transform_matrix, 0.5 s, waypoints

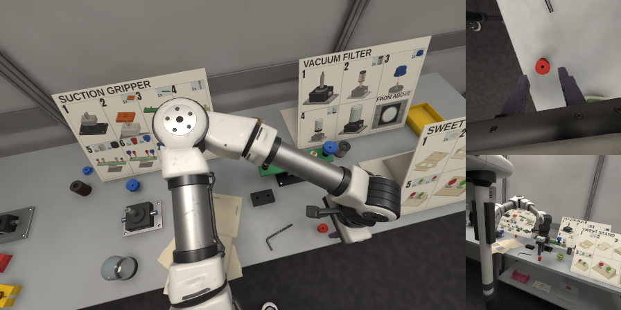R 412 -314 67, 0 1 -100, 100 1 0, 44. Base. Camera 354 -57 655, 49 -7 -87, -21 -98 -4
matrix: -0.010 1.000 -0.004 0.412 1.000 0.010 0.007 -0.314 0.007 -0.004 -1.000 0.067; gripper: 0.044
base: 0.000 0.000 0.000

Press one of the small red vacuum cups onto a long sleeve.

matrix: -0.010 1.000 0.004 0.412 1.000 0.010 0.005 -0.312 0.005 0.004 -1.000 0.020
